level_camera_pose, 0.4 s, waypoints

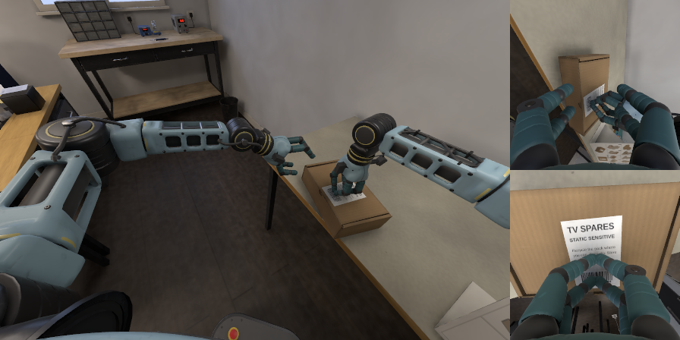R 274 460 354, 1 100 0, 20 0 -98, 0, tips 19 -4 131, 19 7 131, -19 6 131, -19 -5 131. L 140 390 415, 80 57 18, 56 -82 12, 59, tips 18 38 131, 19 -38 131, -19 -38 131, -19 38 131. Base. Camera 553, 0 72 69, 100 0 0
R568615339501600500520500402000t500500500i500500500m500500500r500500500 L535597354580557518556418512059t500500500i500500500m500500500r500500500 B500500500

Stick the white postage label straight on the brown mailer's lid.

R568617338500600500520500402000t500515491i500476486m500478486r500522486 L535597354580557518556418512060i500499500r500501499
